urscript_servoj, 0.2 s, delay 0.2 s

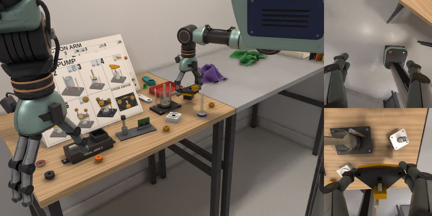R joints 7 32 84 32 -91 112, 448 -443 91, 0 0 -100, -42 -91 0, 93, tips 0 -55 146, 12 55 147, -12 55 147. L joints -40 133 125 -85 34 -41, 376 356 265, 0 0 -100, 0 -100 0, 126, tips 0 75 145, 12 -74 147, -12 -74 147. Torso joints 862. Base. Camera 4 639 586, 42 -79 -45, -89 -45 -5
servoj([0.1142, 0.5620, 1.4582, 0.5584, -1.5835, 1.9474]) # right
rq_move(66) # right
set_thumb([0.000, -0.055, 0.146]) # right
set_index([0.012, 0.055, 0.147]) # right
set_middle([-0.012, 0.055, 0.147]) # right
servoj([-0.6980, 2.3204, 2.1900, -1.4774, 0.5973, -0.7170]) # left
rq_move(0) # left
set_thumb([0.000, 0.075, 0.145]) # left
set_index([0.012, -0.074, 0.147]) # left
set_middle([-0.012, -0.074, 0.147]) # left
set_torso([0.862])
set_base([0.000, 0.000, 0.0000])

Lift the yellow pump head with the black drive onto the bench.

servoj([0.1198, 0.4953, 1.2896, 0.4968, -1.4373, 1.8735]) # right
rq_move(96) # right
set_thumb([0.000, -0.043, 0.146]) # right
set_index([0.012, 0.046, 0.147]) # right
set_middle([-0.012, 0.045, 0.147]) # right
set_base([0.000, 0.000, 0.0001])
